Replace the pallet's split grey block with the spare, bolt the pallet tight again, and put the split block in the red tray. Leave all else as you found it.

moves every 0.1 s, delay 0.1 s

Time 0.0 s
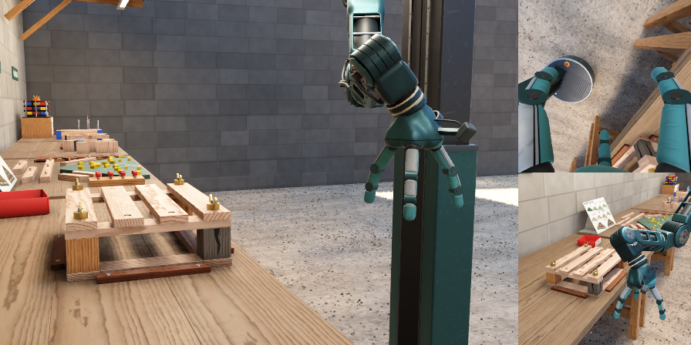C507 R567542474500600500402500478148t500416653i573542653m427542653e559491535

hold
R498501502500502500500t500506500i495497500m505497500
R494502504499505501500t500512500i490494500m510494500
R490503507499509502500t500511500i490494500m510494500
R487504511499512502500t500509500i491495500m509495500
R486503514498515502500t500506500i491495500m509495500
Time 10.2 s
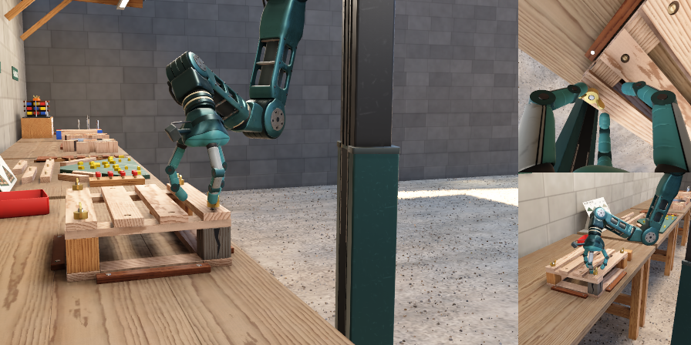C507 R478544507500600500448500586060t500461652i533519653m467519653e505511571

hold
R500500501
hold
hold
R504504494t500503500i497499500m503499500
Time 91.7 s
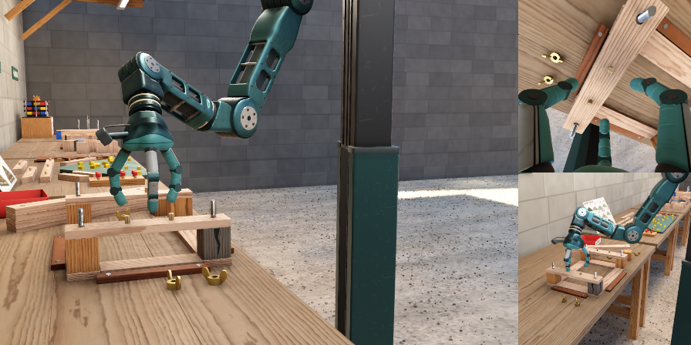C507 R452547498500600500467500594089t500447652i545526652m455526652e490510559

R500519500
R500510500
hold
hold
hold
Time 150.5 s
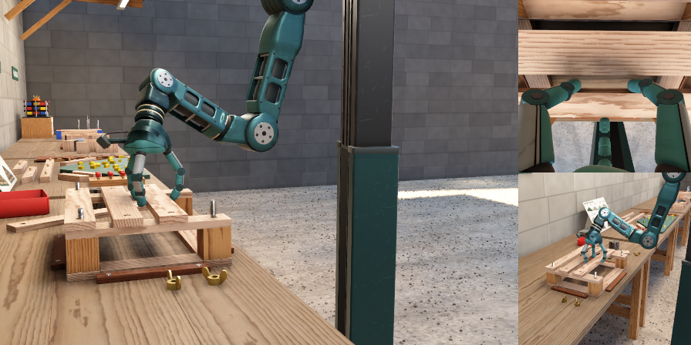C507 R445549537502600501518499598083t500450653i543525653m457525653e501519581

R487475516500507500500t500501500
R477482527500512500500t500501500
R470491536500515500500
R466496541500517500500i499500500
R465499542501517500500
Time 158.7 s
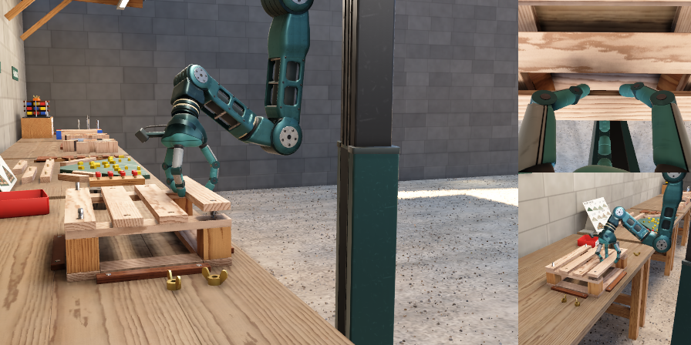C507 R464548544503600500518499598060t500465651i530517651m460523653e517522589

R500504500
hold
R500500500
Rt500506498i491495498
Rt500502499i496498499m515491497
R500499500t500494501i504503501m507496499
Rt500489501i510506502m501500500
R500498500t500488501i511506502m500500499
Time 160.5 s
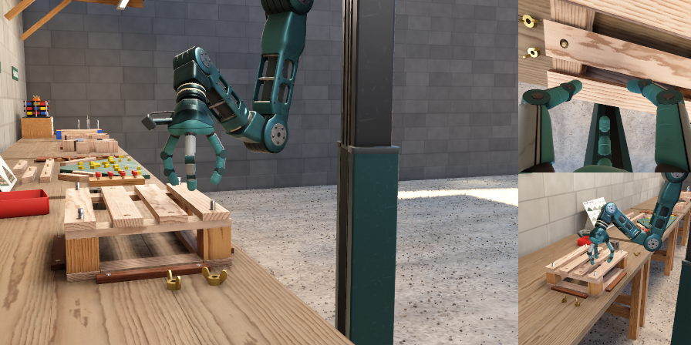C507 R471539520501600501493499600077t500453653i541523653m460523653e507519576

R515501451499485500500
R514503451499485500500
R514508452499485501500
R514513453499485501500
R513521457499487500500
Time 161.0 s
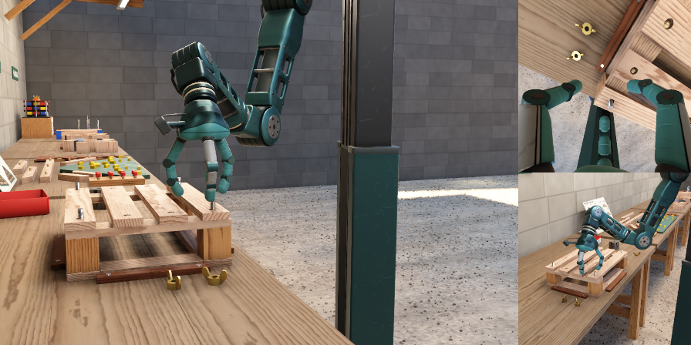C507 R479541493500600501465499594077t500453652i541523653m460523653e502514560

R511529462498488500500
R508538471498491500500
R505542480499494500500
R502538489499497500500
R501529496
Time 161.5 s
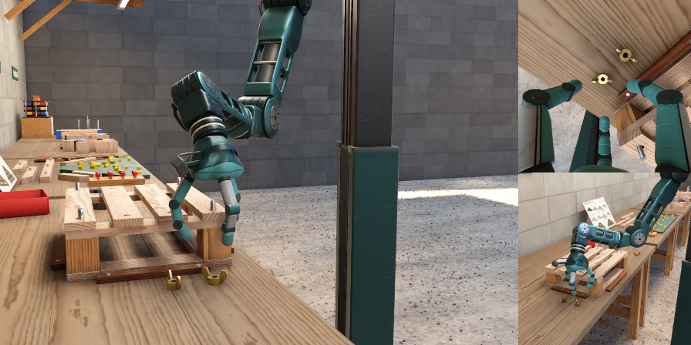C507 R485557475500600501448499585077t500453652i541523653m460523653e502509549

R500516500
hold
hold
hold
R499500500500499500500
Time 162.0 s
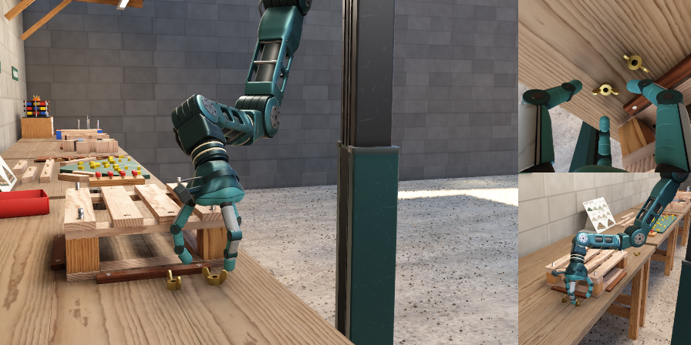C507 R485565474500600500447500585077t500453652i541523653m460523653e502509549

hold
R500500500500500500500
R500499500
R500494500e500495500
R500487500e500487500
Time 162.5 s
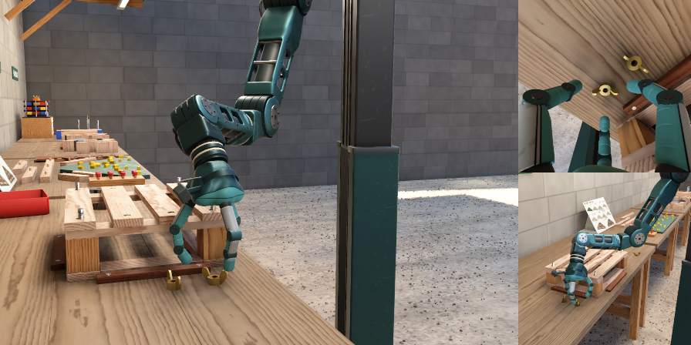C507 R485565474500600500446500584077t500453652i541523653m460523653e502509549

R500482500e500481500
R500484501e500482500
R500490501e500489500
hold
R500500500
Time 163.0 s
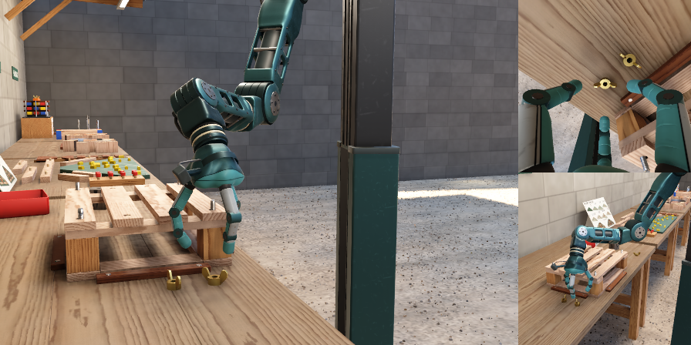C507 R485558474500600500446500584077t500453652i541523653m460523653e502501549

hold
hold
R500508500t500503500i497498500m503498500
R500518500500499500500t500509500i492495500m508495500
R500527501t500512500i489494500m511494500
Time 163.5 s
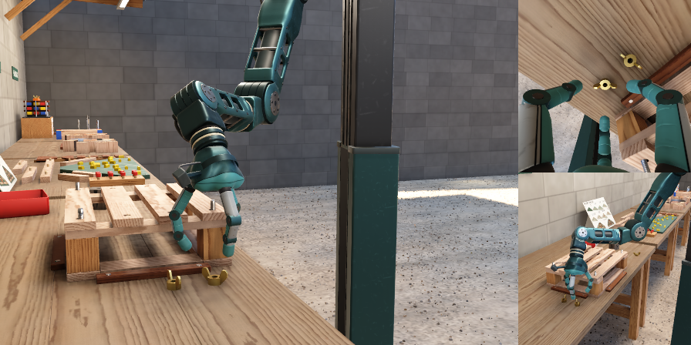C507 R485561474500600500446500584074t500454653i539523653m461522653e502501549

R500530500500499500500t500512500i489494500m511494500
R500527500t500506500i496498500m504498500
R500519500t500505499i494497498m506496498
R500509500t500502500i498499500m503498500
R500502500i498499499m503498499
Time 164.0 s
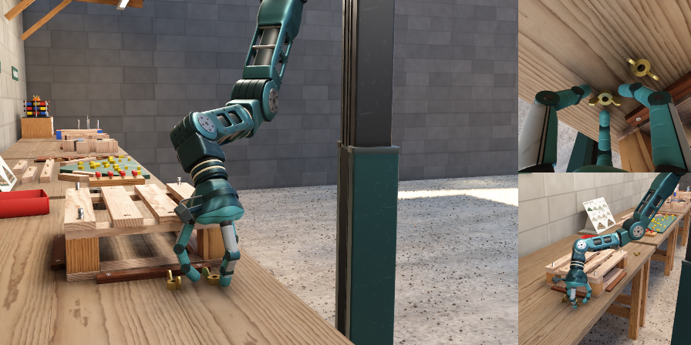C507 R485573474500600500445500584047t500468652i528516652m473516652e501500547

Rt500506499i493496498m507496498
R500500501t500503500i497499500m501499500
Rt500503499i497498499m504498499
Rt500502501i500500502m501499502
Rt500508500i495497501m506496501
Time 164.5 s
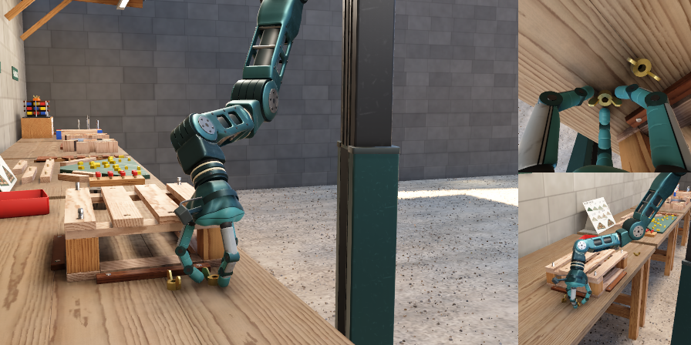C507 R485574474500600500445500584037t500473652i523513651m478513651e501500547

Rt500511501i492495501m509495501
Rt500510500i490494500m505497500
Rt500505500i496497500m505497500
Rt500499500i498499500m501499500
Rt500505498i494497497m508495496
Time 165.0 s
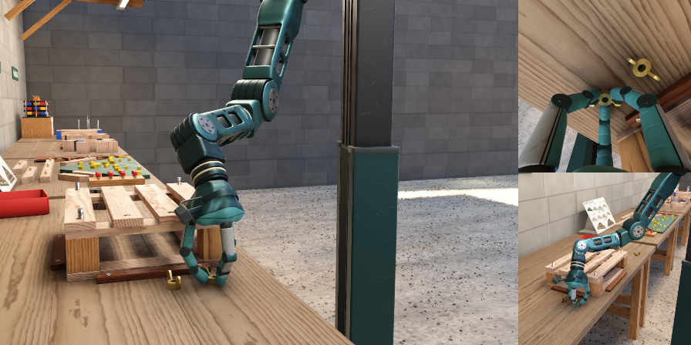C507 R485573474500600500445500584021t500482653i517510653m483510654e501500547

Rt500510495i488493493m513492492
Rt500514493i485491491m517490490
R500499500
R500493500t500512495
R500484500t500511495
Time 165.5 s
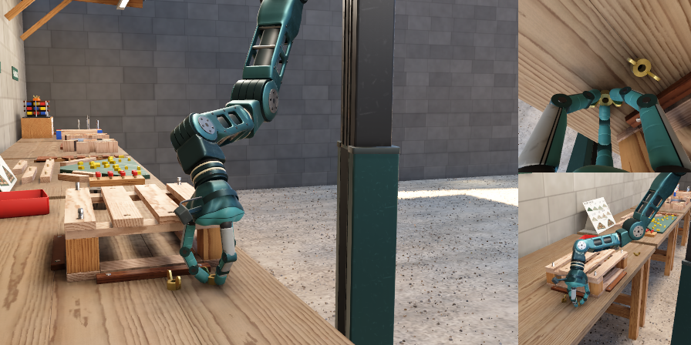C507 R485573474500600500445500584018t500484652i516509652m485509652e501500547

R500469502
R500456505500501500500
R500449511500504500500
R499448518500506500500
R498453527501509500500
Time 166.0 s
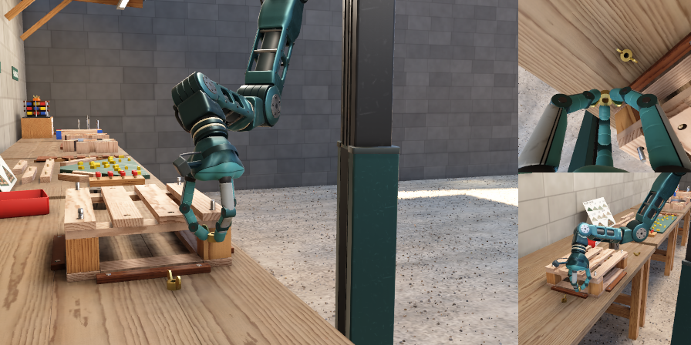C507 R485553477500600499448501586018t500484652i515509652m485509652e503503552

R497460536501512500500
R497470545501515500500
R497480549501517499500
R497489544501515499500
R497496533501511500500
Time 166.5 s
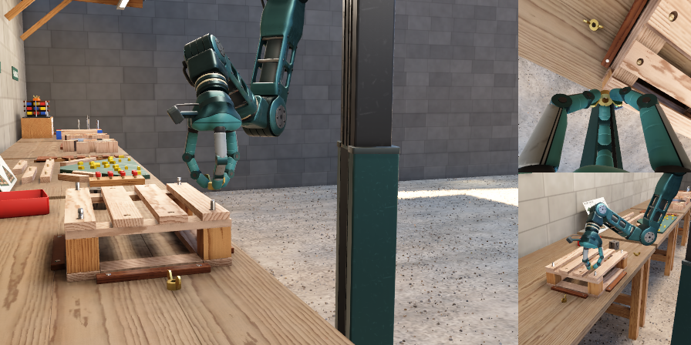C507 R483536498500600499471501596018t500484652i515509652m485509652e506509565

R498500518501506500500
hold
hold
R500500499
hold
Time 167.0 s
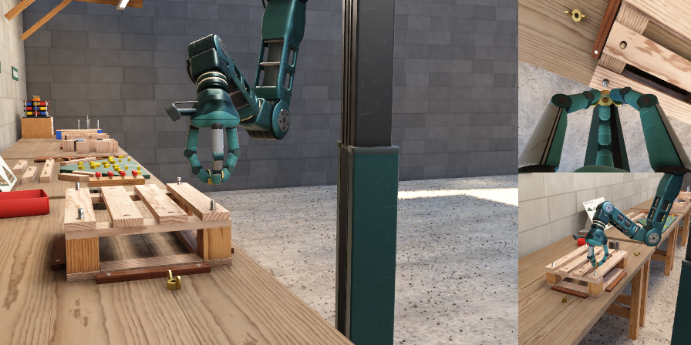C507 R482535505500600500478500598018t500484652i515509652m485509652e508511571

hold
R499507499
R498515498
R498517498
R499515500
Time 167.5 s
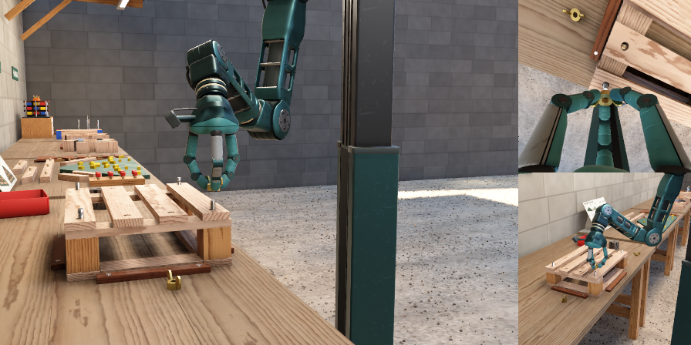C507 R482539505500600500478500598018t500484652i515509652m485509652e509511571

R500513501
R500511501
R500506500
hold
hold
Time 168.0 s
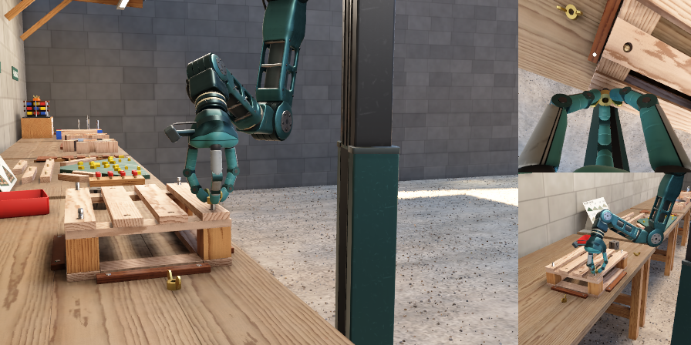C507 R482545505500600500478500598018t500484652i515509652m485509652e510512574

R500502500t500508496i488494494m512493494
R500505500t500503499i496498498m504498498
Rt500499500i501500500m499500500
Rt500499500i501501500
Rt500498500i501501500m499501500
R500499500t500498500i502501500m498501500
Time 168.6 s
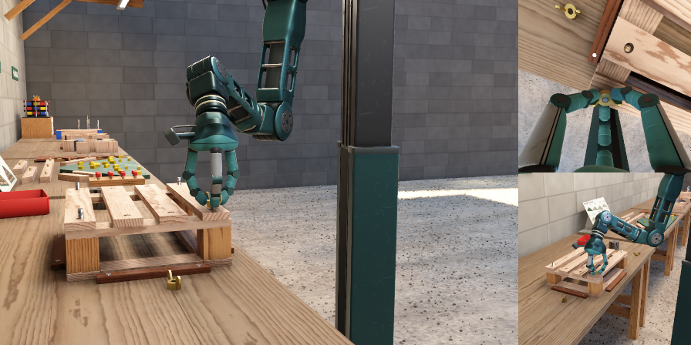C507 R482546504500600500478500598022t500482653i517510653m483510653e510512574

R500491500t500494500i505503500m495503500
R501482502t500489500i510506500m491505500
R504483510t500485500i513508500m488507500
R506490518t500486500i511507500m488507500
R508498523
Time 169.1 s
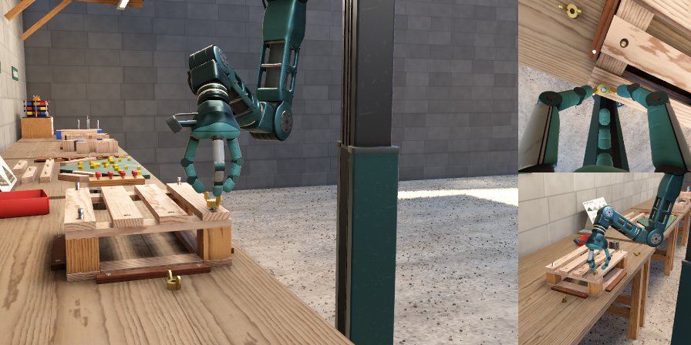C507 R483540507500600500478500598047t500468653i528516653m473516653e510512574

R508503522
R505510514
R501514504
R498510492
R495504485
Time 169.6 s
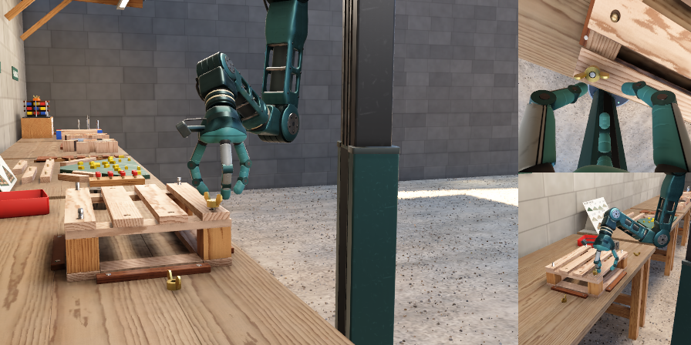C507 R485544514500600500478500598060t500462653i533519653m467519653e514514581

R485500484
R475500488
R472500503t500498500
R477500519
R493500529
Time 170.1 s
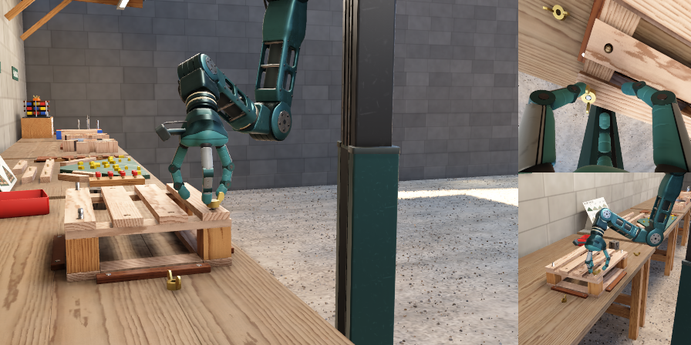C507 R476544511500600500478500597061t500460653i533519653m467519653e509512575

R512500529
R526500516t500504500
R532501500
R524501481t500503500
R509501469
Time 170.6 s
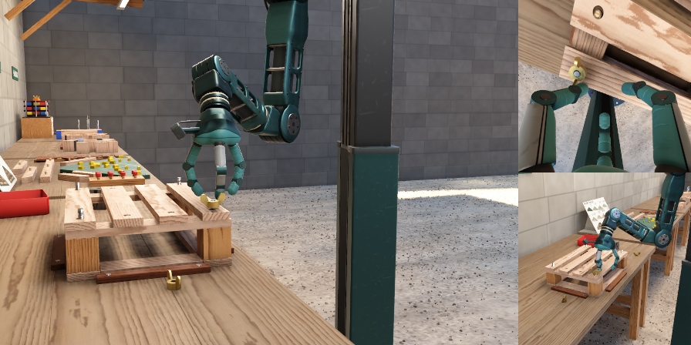C507 R484544518500600500478500598059t500464652i533519653m467519653e515514584

R489501471
R475501482t500497500
R470500501t500496500
R475499519
R492500530t500499500
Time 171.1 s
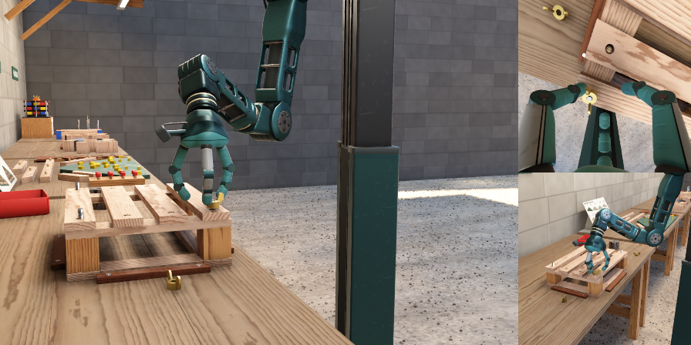C507 R476545510500600500478500598061t500460653i533519653m467519653e509512575

R510500530
R525500517t500503500
R531501501t500504500
R525501482t500503500
R512501470t500501500
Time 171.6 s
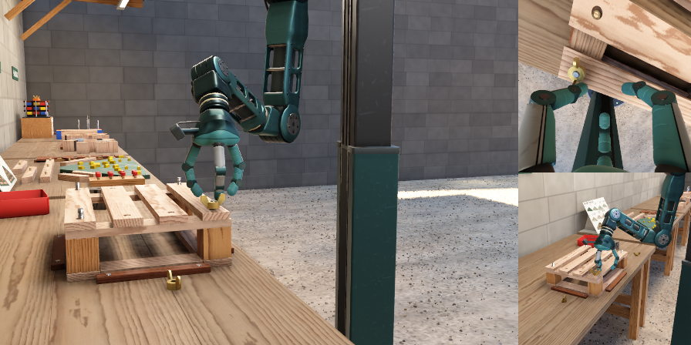C507 R483545518500600500478500598059t500463652i533519653m467519653e515514584

R491501471t500499500
R475501480t500498500
R470500499t500497500
R474499517t500497500
R490500529
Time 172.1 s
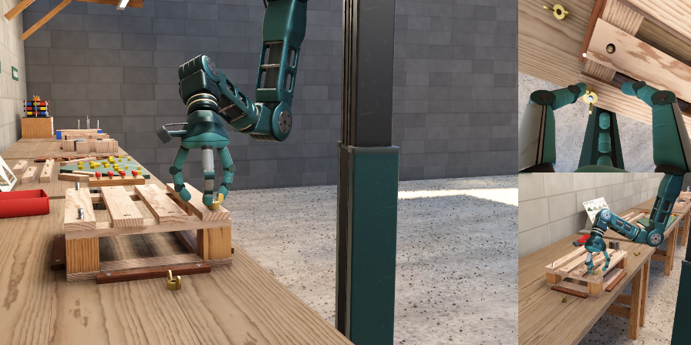C507 R476545510500600500478500598061t500461652i533519653m467519653e510512576

R508500531
R524500520
R531500503t500504500
R526501484t500503500
R514501471t500501500
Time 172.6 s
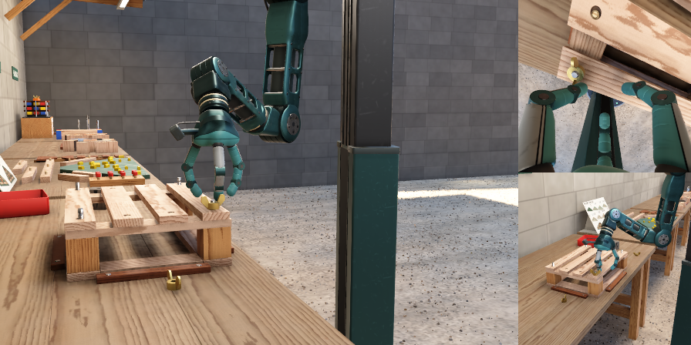C507 R483545519500600500478500598059t500463652i533519653m467519653e515514584

R493501470
R477501478t500497500
R470500496
R472500515
R488500528t500499501
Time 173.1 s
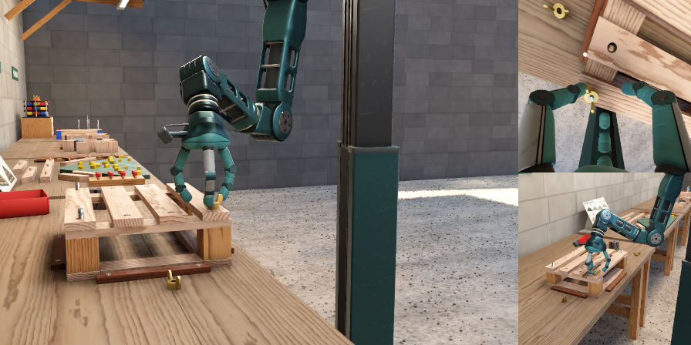C507 R476545510500600500478500598061t500461652i533519653m467519653e510512576

R506500532t500501500
R523500521
R531501505t500504500
R526501486t500503500
R515501474t500501500
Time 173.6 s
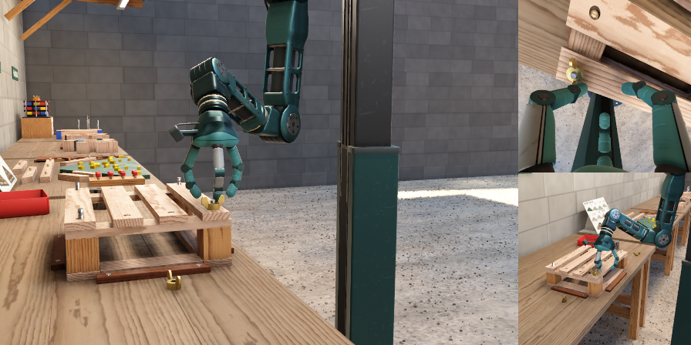C507 R483545519500600500478500598059t500463652i533519653m467519653e515514584

R503500475
R495500484t500498500
R495500493t500497501
Rt500496501
R499500500
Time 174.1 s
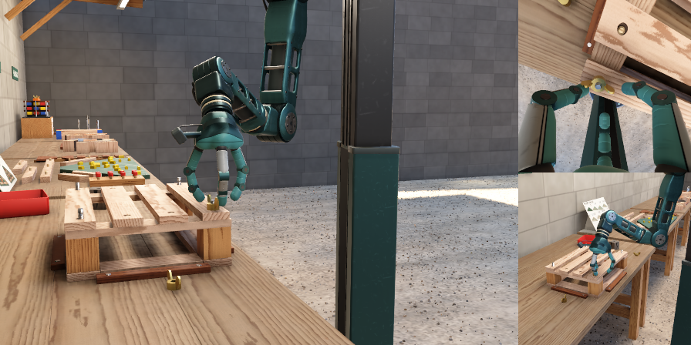C507 R484546510500600500478500598059t500464652i533519653m467519653e513513579

Rt500496500
R499500498500499500500t500502500i497498500m503498500
R498500496500493500500t500505500i495497500m505497500
R498500495500487500500
R498500495500484500500t500505500i495497500m505497500
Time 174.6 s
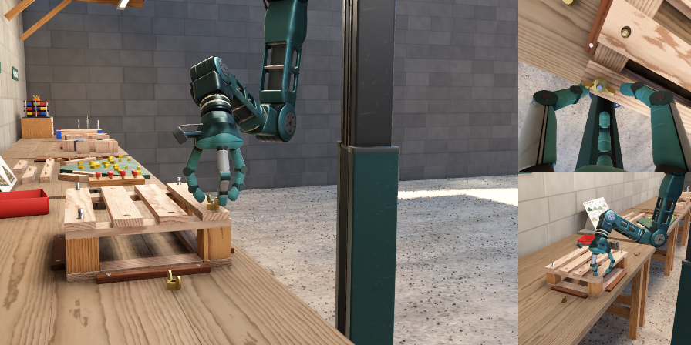C507 R484546509500600500471500596052t500466652i530517653m470517653e512513578

R498501495500483500500t500505500i495497500m505497500
R498501495500483500500t500505500i495497500m505497500
R498501495500483500500t500505500i495497500m505497500
R499501496500483500500t500505500i495497500m505497500
R499502496500483500500t500505500i495497500m505497500
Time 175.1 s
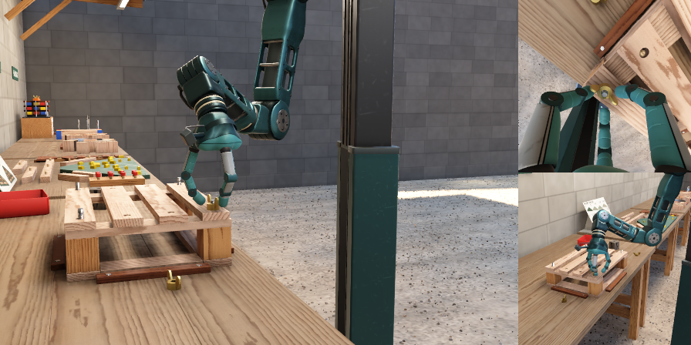C507 R483546507500600500445500584038t500473652i524514653m476514653e508512573

R499502497500483500500t500505500i495497500m505497500
R498502497500483500500t500505500i495497500m505497500
R498502497501483500500t500505500i495497500m505497500
R499502497501484500500t500505500i500500499m506497499
R500502498500490499500t500505500m506497499
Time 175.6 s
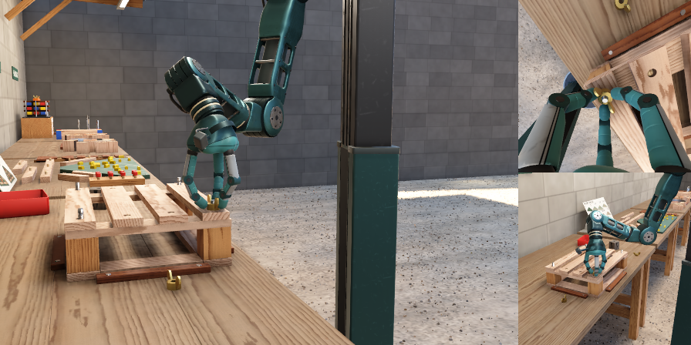C507 R482547505500600500420499560022t500481653i517510653m484509653e504510567

Rt500502499i495497498m504498498
R500500500500500500500t500506497i488493496m510494495
R500500500500501500500t500511494i482490492m516491491
R500501500500509500500t500509496i487492494m513493493
R500500500500517500500m513493493
